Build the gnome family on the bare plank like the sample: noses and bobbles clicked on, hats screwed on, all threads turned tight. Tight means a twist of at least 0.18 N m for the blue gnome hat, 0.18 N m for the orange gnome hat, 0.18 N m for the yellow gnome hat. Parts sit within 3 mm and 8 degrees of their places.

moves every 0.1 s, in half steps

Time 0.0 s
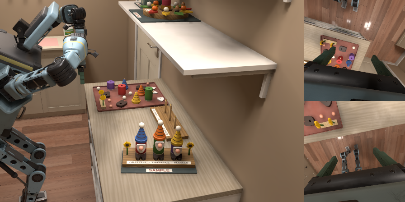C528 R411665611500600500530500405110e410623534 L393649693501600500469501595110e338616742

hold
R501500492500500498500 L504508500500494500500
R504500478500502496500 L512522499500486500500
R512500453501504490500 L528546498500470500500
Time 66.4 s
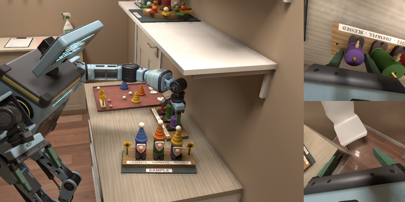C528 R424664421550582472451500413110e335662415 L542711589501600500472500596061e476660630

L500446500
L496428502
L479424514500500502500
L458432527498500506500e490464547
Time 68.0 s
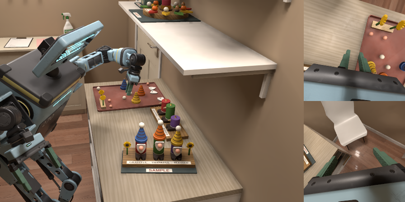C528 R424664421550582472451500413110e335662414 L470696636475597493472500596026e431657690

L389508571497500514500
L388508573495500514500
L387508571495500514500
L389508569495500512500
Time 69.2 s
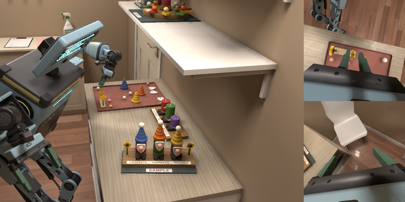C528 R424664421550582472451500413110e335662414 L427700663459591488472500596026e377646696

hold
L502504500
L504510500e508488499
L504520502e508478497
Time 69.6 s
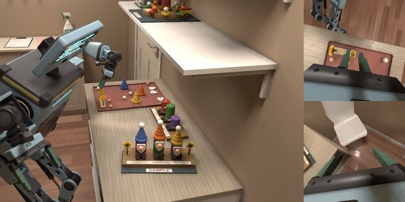C528 R424664421550582472451500413110e335662414 L427701663459591488472500596026e378645696

L502532500
L500542500
L500544500
L500534500
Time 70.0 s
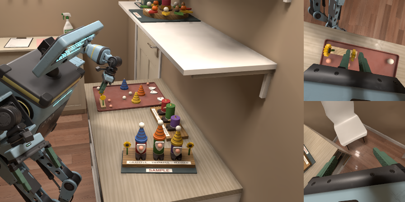C528 R424664421550582472451500413110e335662414 L427710663459590488472500596026e380643696

L500522500
L500510500
hold
L500500500
L500500500500500500474
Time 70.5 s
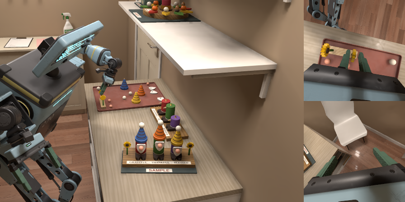C528 R424664421550582472451500413110e335662414 L427712663459591488472500596026e380643696

hold
hold
hold
hold
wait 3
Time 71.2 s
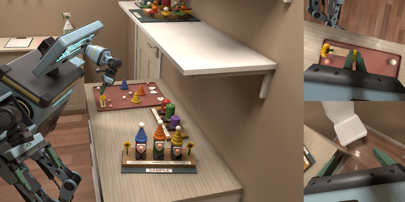C528 R424664421550582472451500413110e335662414 L427712663459591488472500596010e380643696

L500486500
L500470500
L502446498
L508424495500498500500
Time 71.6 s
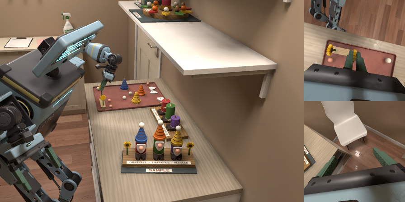C528 R424664421550582472451500413110e335662414 L428703663460591488472500596010e379643696

L525424482502492498500e516478499
L545438464504482498500e544466500
L574462444506472498500e579490508
L598482426505464494500
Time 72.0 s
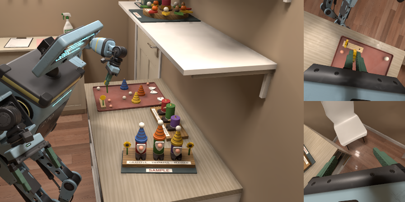C528 R424664421550582472451500413110e335662415 L440691653464592486457497590010e388639696

L608492417505460494500
L612492415504458494500
L612494415504458494500
L611494413504458494500
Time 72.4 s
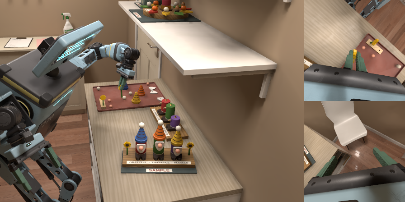C528 R424664421550582472451500413110e335662414 L464689635474594479431497572010e417654695

L612494415504458494500e630578447
L612492415502458494500e617556436
L612492415502458494500e610540425
L611494413500456496500e596520424
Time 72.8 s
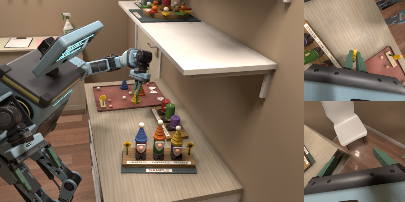C528 R424664421550582472451500413110e335662414 L488688616485595472412499547010e444668681

L613492415498456496500e584498425
L613492415498456496500
L613492415498458496500
L613492415496458496500
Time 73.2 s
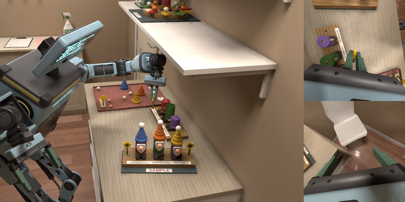C528 R424664421550582472451500413110e335662414 L513685597495594466401501516010e462668663

L614494417494456496500
L614496419494458496500
L608512423494460498500
L599530430494464498500
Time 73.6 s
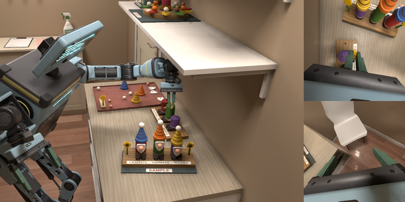C528 R424664421550582472451500413110e335662414 L536687579505592461401499486010e473666641

L576552446494472496500
L553566464496480496500
L531562483498488498500
L516546497500494498500
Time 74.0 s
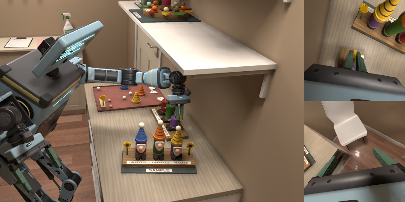C528 R424664421550582472451500413110e335662414 L546699571511591459404499473010e475669630

L506532502500498498500
L500524502
L500516502
L500510500
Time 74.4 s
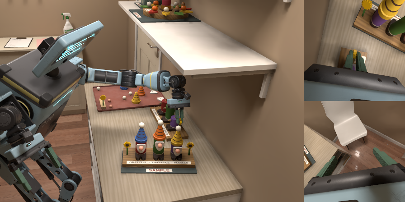C528 R424664421550582472451500413110e335662414 L546704571512591459404500472010e475672631

hold
hold
hold
L500500504
L500500506
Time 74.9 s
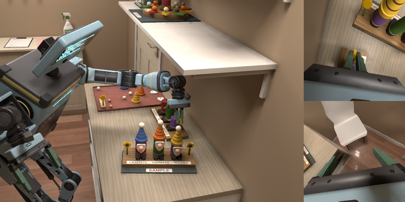C528 R424664421550582472451500413110e335662414 L546704572512591460404500472010e475672631

L500504504
L500508502
L500512500
L500516500
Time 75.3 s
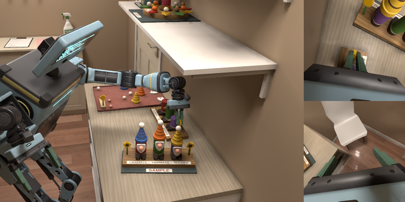C528 R424664421550582472451500413110e335662414 L546706572512591459404500472010e475673631

L500516500
L500516500
L500512500
L500508500
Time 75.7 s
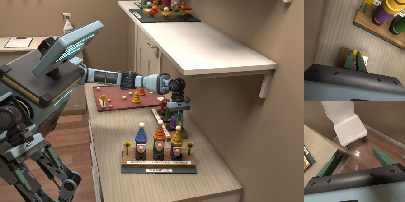C528 R424664421550582472451500413110e335662414 L546709572512591459404500472010e474674632

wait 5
L500498502
hold
hold
hold
L500504502
L500510502
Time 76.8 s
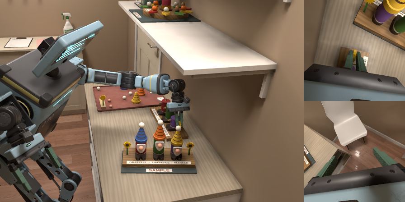C528 R424664421550582472451500413110e335662414 L546710572512590459404500472010e474675632

L500514502
L500512502
L500508502
hold
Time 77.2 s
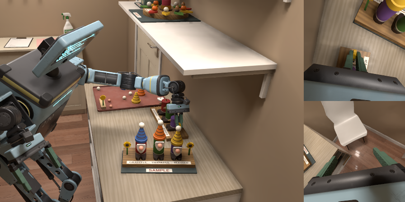C528 R424664421550582472451500413110e335662414 L546712572512590459404500472010e474676632

hold
L500500502500500500510
hold
hold
hold
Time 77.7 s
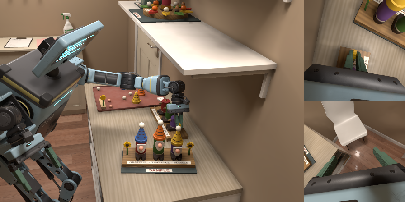C528 R424664421550582472451500413110e335662414 L546712572512590459404500472010e474676632

hold
hold
L500500498
L500500498
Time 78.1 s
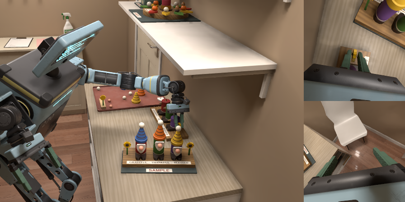C528 R424664421550582472451500413110e335662414 L546712572512590459404500472020e474676632

hold
hold
hold
hold
L500486500
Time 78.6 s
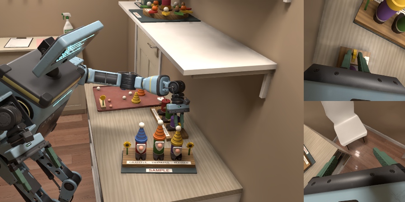C528 R424664421550582472451500413110e335662414 L546712572512590459404500472020e474676632

L500470500
L498444502502502500500
L490426505502504500500
L469430519502512500500
